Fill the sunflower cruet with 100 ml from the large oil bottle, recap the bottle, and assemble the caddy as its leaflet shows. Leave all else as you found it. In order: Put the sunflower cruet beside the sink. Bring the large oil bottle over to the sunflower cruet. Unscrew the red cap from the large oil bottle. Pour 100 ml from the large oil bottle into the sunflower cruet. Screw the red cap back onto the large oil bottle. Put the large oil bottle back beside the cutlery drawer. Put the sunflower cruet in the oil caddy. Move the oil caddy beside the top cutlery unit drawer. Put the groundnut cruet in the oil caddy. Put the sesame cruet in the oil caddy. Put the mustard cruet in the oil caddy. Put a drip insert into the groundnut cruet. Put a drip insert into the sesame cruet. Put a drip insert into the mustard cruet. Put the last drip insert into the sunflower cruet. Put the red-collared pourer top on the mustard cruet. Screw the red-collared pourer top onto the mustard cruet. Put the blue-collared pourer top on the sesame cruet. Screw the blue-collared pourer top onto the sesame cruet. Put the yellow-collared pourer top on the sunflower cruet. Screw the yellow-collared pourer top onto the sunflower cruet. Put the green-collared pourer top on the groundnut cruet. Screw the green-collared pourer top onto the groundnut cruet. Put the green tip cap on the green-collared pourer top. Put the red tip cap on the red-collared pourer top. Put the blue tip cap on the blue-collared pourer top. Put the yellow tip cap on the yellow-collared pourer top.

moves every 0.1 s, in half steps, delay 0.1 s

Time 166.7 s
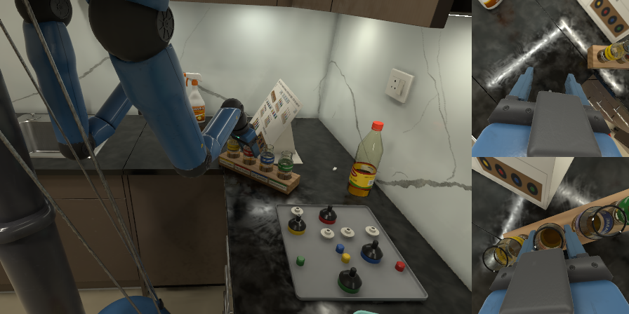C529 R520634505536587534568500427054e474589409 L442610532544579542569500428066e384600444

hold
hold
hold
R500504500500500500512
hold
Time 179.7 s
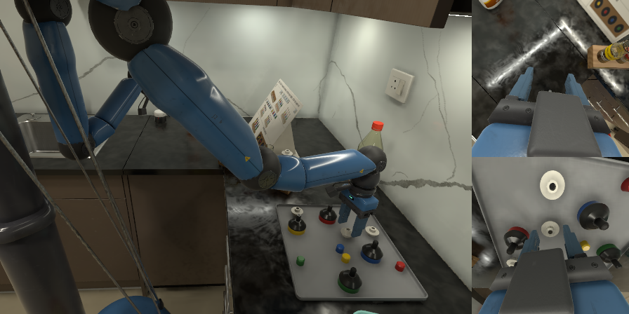C529 R588647413500600500533500406050e513581386 L442610532544579542569500428066e384600444

hold
R500502500
R500500500498500501464
hold
hold
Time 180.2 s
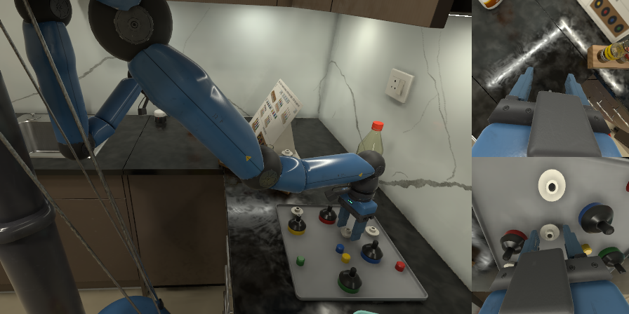C529 R588650413500600499533500406043e514580386 L442610532544579542569500428066e384600444

hold
hold
hold
hold
R500500500500500500496
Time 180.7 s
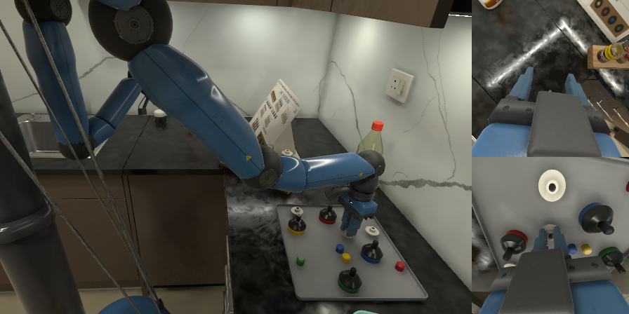C529 R588650413500600500533500406017e514580386 L442610532544579542569500428066e384600444

hold
hold
hold
hold
R501472502503500495500
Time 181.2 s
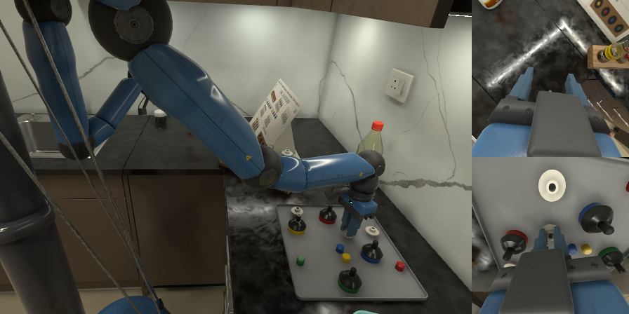C529 R588650413500600499533500406017e514580386 L442610532544579542569500428066e384600444

R499440504504500492500
R492422513503500491500
R482416529505498488500
R470428550508498485500
R458442566508498487500
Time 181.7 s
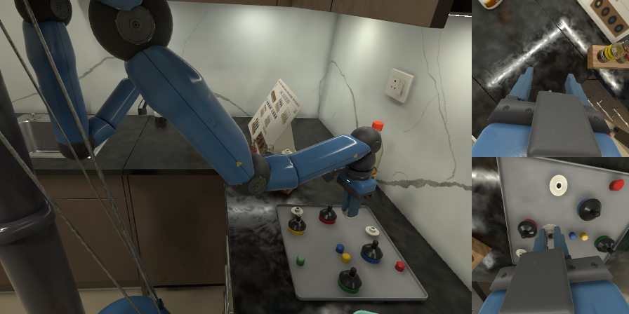C529 R586632417510599504534500406017e508585386 L442610532544579542569500428066e385600444

R449458577509498489500
R447468582510498491500
R445472583508498493500
R445472583507498496500
R445474583506498500500
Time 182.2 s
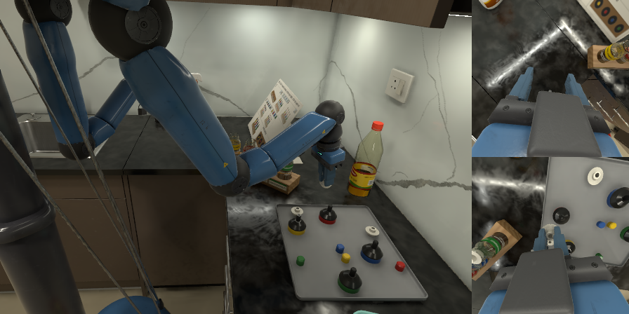C529 R572621439519597512536504407017e497589390 L442610532544579542569500428066e384600444

R444472581505496503500
R443472582504496505500
R442472580501498508500
R444472579499498509500
R442474580495498510500
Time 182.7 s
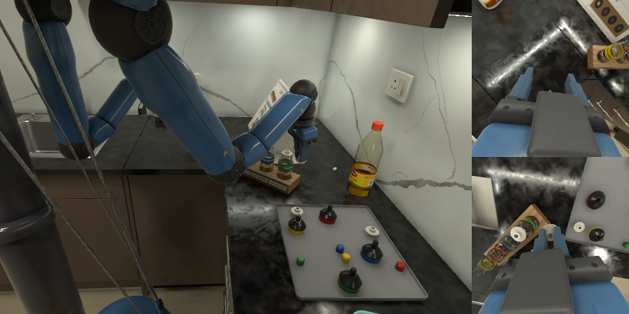C529 R556613462515598514538508408017e494587400 L442610532544579542569500428066e384600444

R439474579491498511500
R441472578491498511500
R444476573491498511500
R448486567491498511500
R459502553490498509500
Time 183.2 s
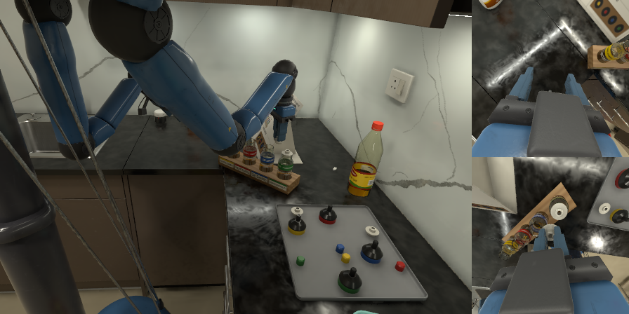C529 R538607486504600505539503408017e495575420 L442610532544579542569500428066e384600444

R468516538492498507500
R483522520495500504500
R496520508
R500516500500500500500
R499512498
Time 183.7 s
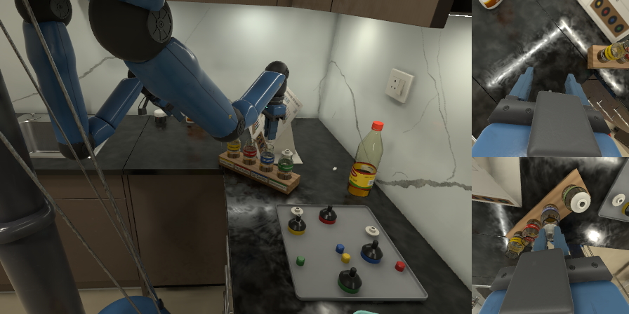C529 R534612491500600500539500408017e494572424 L442610532544579542569500428066e384600444

hold
R500502500
R500500500498500501500
hold
hold
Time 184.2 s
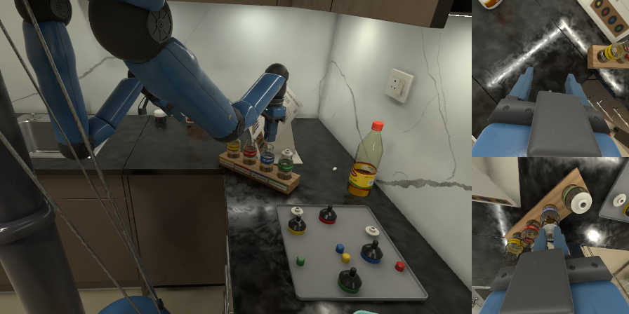C529 R534613491500600500539500408017e494572424 L442610532544579542569500428066e384600444

hold
R499510498
R499520498
R499524498
R500524500
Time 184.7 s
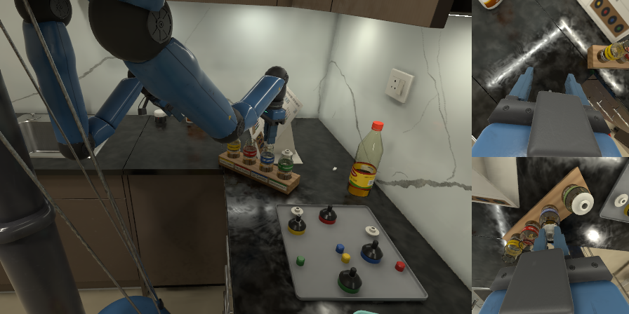C529 R534616491500600499539499408017e494572424 L442610532544579542569500428066e384600444

R500520500
R500516500
R500510500
hold
hold
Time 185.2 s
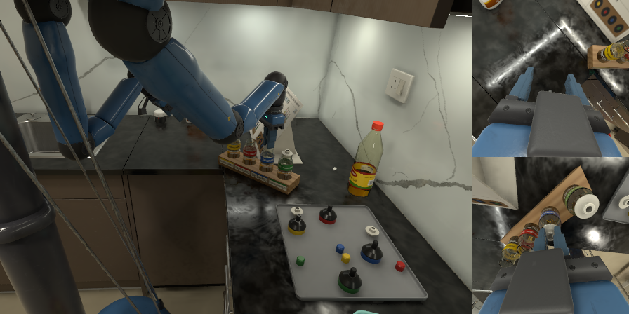C529 R534619491500600500539500408017e494573423 L442610532544579542569500428066e385600444

hold
R500506500501500502517
hold
hold
hold
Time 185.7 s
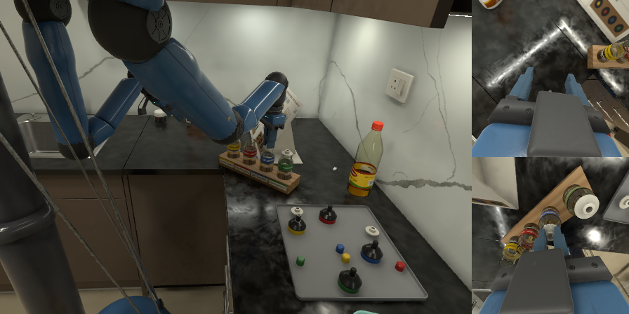C529 R534619491500600500539500408017e494573423 L442610532544579542569500428066e384600444

hold
hold
R499488496
R502460493500498500500
R512454473501496497500
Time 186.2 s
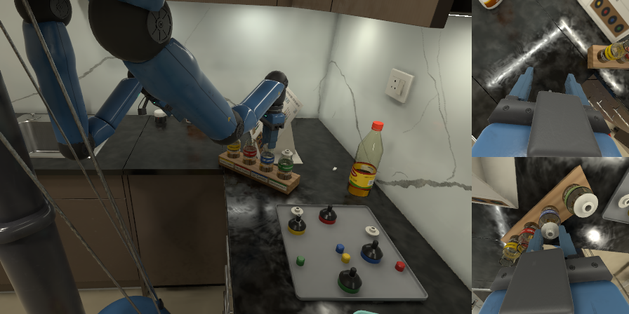C529 R534617491499600500539500408034e494573423 L442610532544579542569500428066e384600444

R526476437503494495500
R533506414504492494503
R537526406504490494500
R539538405504490492509
R537542408504490492500
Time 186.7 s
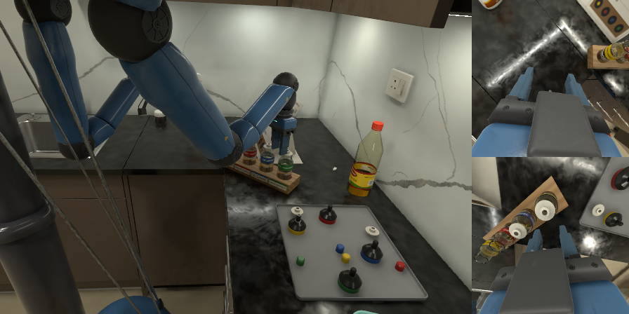C529 R542616471504600504546501411043e493582411 L442610532544579542569500428066e384600444

R536542410504488492506
R536542410504488492500
R534542411502490493500
R533546415502492493500
R528550432502492493500
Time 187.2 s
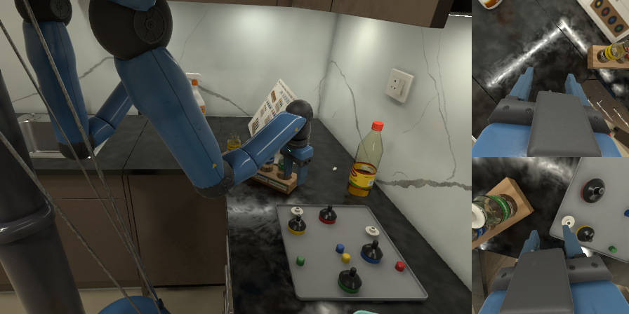C529 R552628446511599509555501417049e488592392 L442610532544579542569500428066e385600444

R519550454502494493500
R511544475
R503534491499498498500
R499524498
R499514498
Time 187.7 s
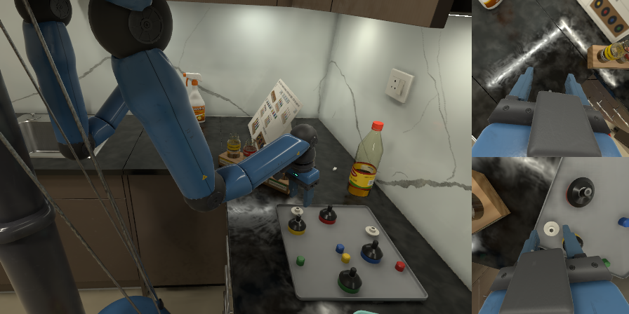C529 R556640437514598510559500419049e484595384 L442610532544579542569500428066e384600444

R500508500
R500504500
hold
hold
R499516498
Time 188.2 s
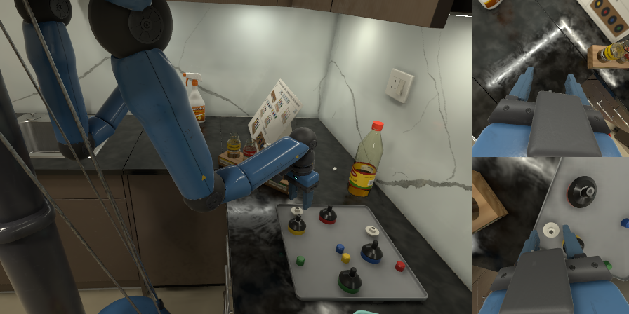C529 R556642437514598510559500419049e484596384 L442610532544579542569500428066e384600444

R499530496
R497530497
R497522499
R500512500
hold
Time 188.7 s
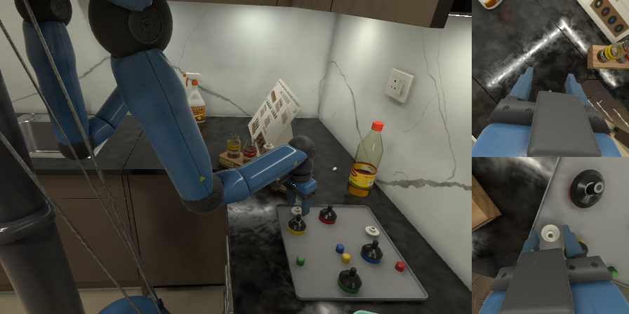C529 R555649436514599510559500419049e483596384 L442610532544579542569500428066e384600444

hold
R500500500500500500465
R500500500
hold
hold
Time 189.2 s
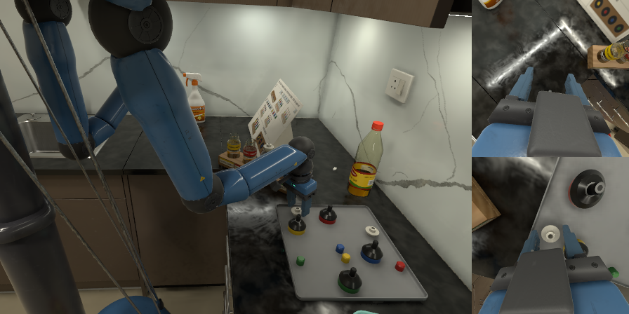C529 R556649436514599510559500419045e483596384 L442610532544579542569500428066e384600444

hold
hold
hold
hold
R500470500502500499497
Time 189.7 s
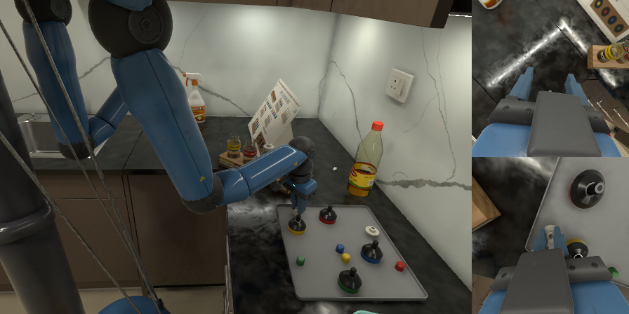C529 R556649436514599510559500419017e483596384 L442610532544579542569500428066e384600444

R497438503
R490418516500498500500
R483412533
R471424554498496501500
R460438572
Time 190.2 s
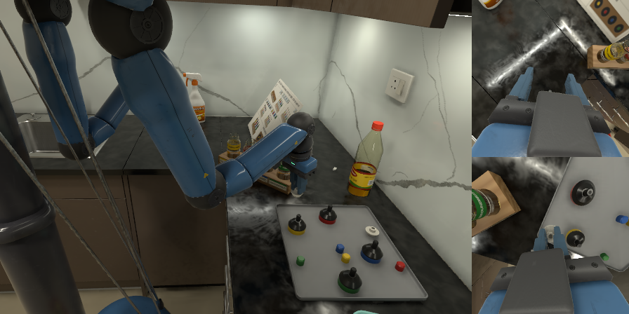C529 R553630441514598511560500420016e484595386 L442610532544579542569500428066e384600444

R456452584500496500500
R453462589501494502500
R451464588
R453464587500496500500
R453464589500494500500
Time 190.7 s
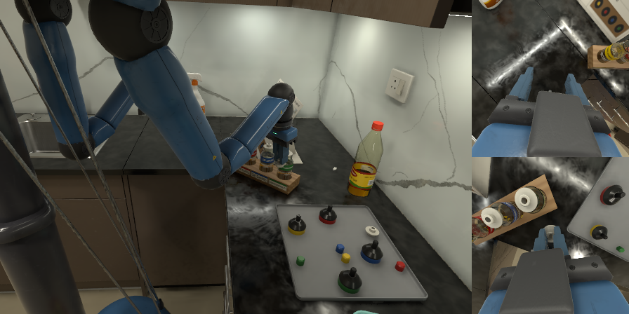C529 R540618465513598511563500422016e486591399 L442610532544579542569500428066e384600444

R451464588
R451464588502496499500
R453466589502496499500
R454468586501496502500
R456474579501496502500
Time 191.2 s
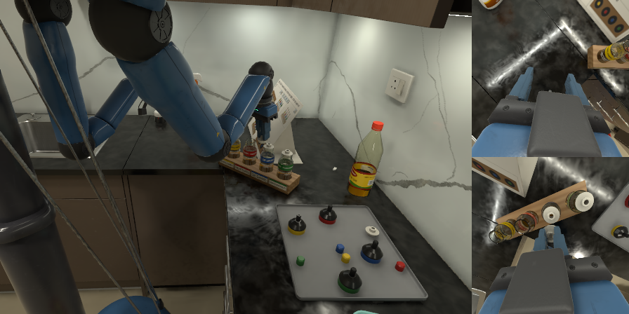C529 R527608490513598511566500425016e486582416 L442610532544579542569500428066e384600444

R464494564
R474512549502498499500
R486520528
R494522508
R500516500
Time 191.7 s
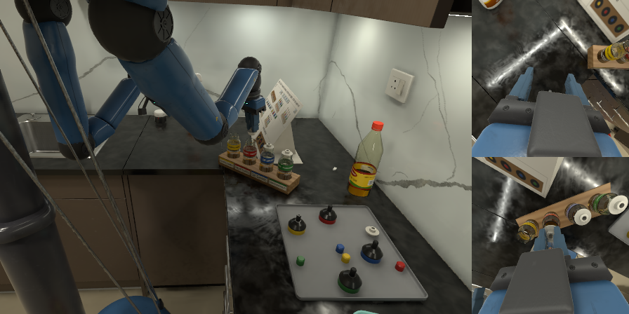C529 R519609504513598512568500426016e483575426 L442610532544579542569500428066e384600444

R500510500
R500506500
R500504500
hold
hold
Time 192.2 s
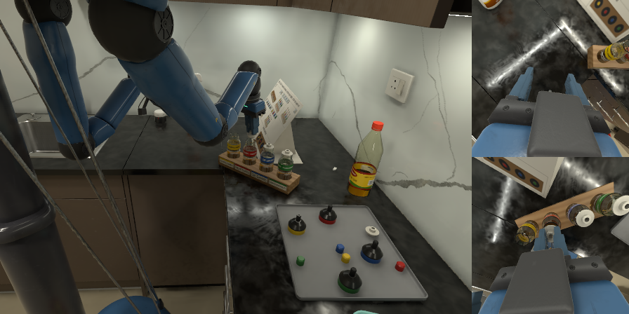C529 R519612504513598512568500426016e483575425 L442610532544579542569500428066e384600444

hold
R499510498
R497520499498498501500
R497524499
R500522500
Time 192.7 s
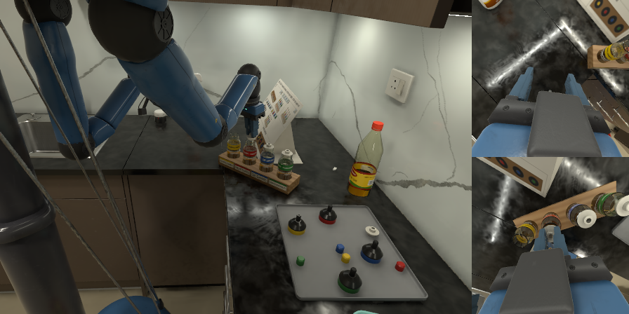C529 R519615504512599512568500427016e483576425 L442610532544579542569500428066e384600444

R499520498
R500516500
hold
R499504498
hold
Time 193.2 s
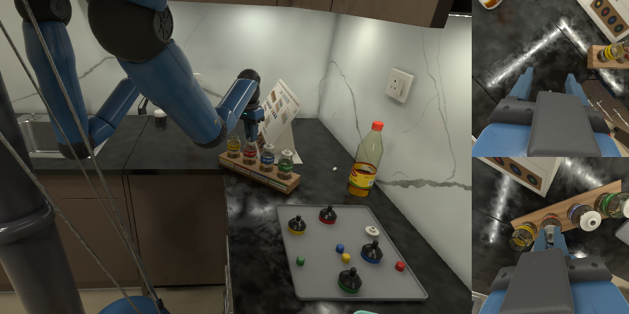C529 R519619504512599512568500427016e483576424 L442610532544579542569500428066e384600444

R500504500
R500504500500500500518
hold
hold
hold
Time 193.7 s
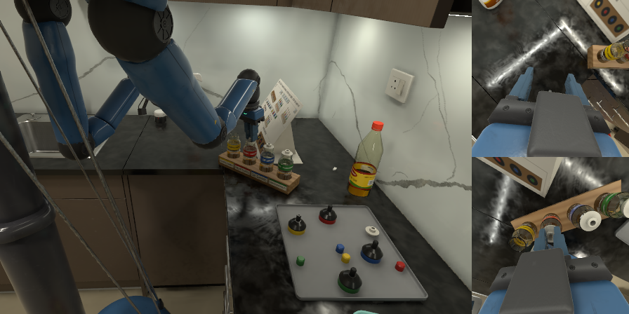C529 R519619504513598512568500427018e483577424 L442610532544579542569500428066e384600444

hold
hold
R500496500
R501472497
R510446491500502500500
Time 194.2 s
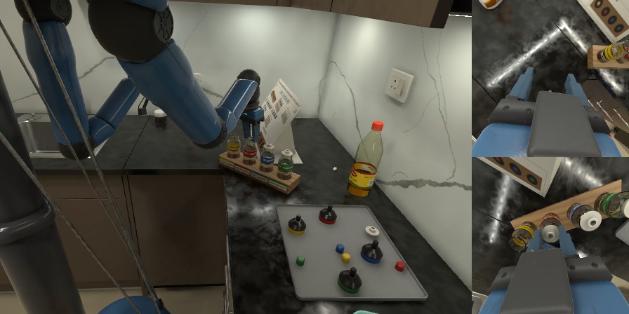C529 R519618504512599512568500427034e483577424 L442610532544579542569500428066e384600444

R532448469500504500500
R556466446498506501500
R570490431498508501500
R575508427500508500500
R575516425500508500500
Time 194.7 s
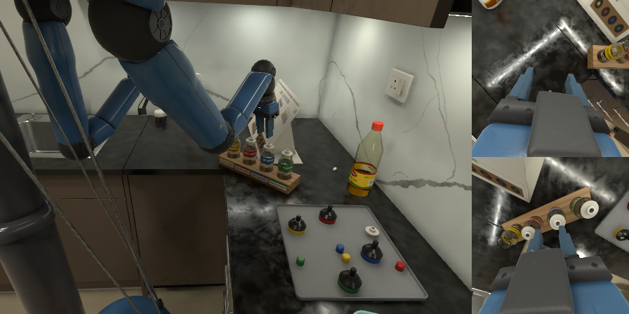C529 R534610489513599511564500423034e489579417 L442610532544579542569500428066e384600444

R575516427500510500503
R575514427500510500500
R573514428497510499505
R573514428497512499500
R575516427500512500503
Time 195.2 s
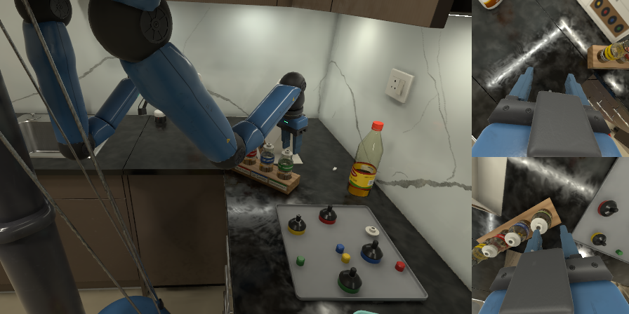C529 R553614471514599509557500418039e495582409 L442610532544579542569500428066e385600444

R575516427500510500500
R573514426499512498503
R573514426499512498500
R575514427500510500503
R575514427500510500500
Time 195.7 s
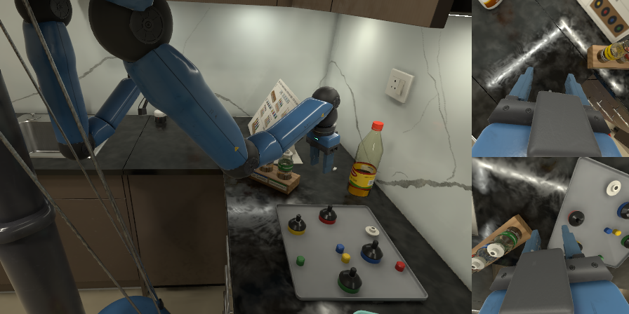C529 R576618448515599508547500412048e505582399 L442610532544579542569500428066e384600444

R575514427499512498500
R575514427499512498500
R573514428499510498500
R573516428499510498500
R571520428500510500503
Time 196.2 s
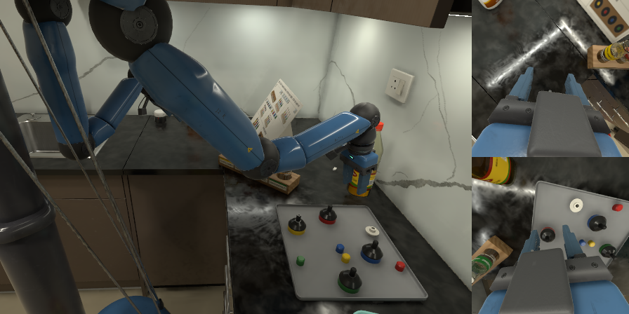C529 R597623427516599506537500407048e516577392 L442610532544579542569500428066e384600444

R564534437500508500500
R553550449499506498500
R534556468499504498500
R515554487501504497500
R503542497
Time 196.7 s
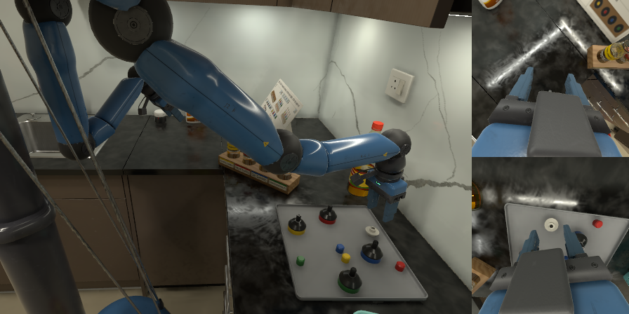C529 R609635415516599505532500405051e524571388 L442610532544579542569500428066e384600444

R500528500500502500500
R500516500
R500510500
R500506500
hold
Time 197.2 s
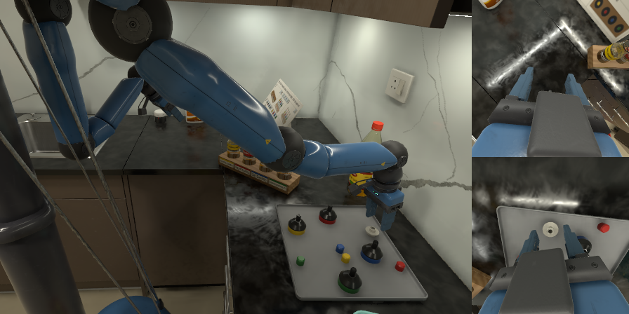C529 R609641415516599505531500405051e525570388 L442610532544579542569500428066e384600444

hold
R496512501
R494524502
R496526501499500498500
R498522501
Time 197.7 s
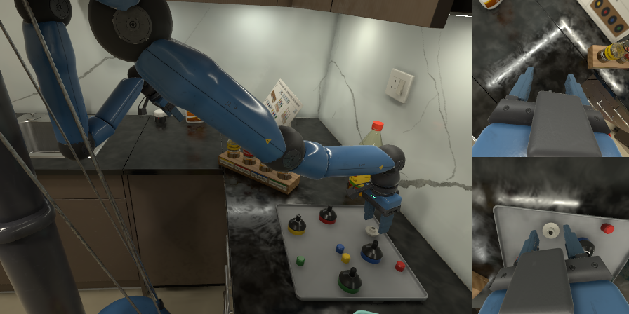C529 R609645415516599505531500405051e525570388 L442610532544579542569500428066e384600444

R500518500
R500514500
hold
R500502500
R500500500500500500463
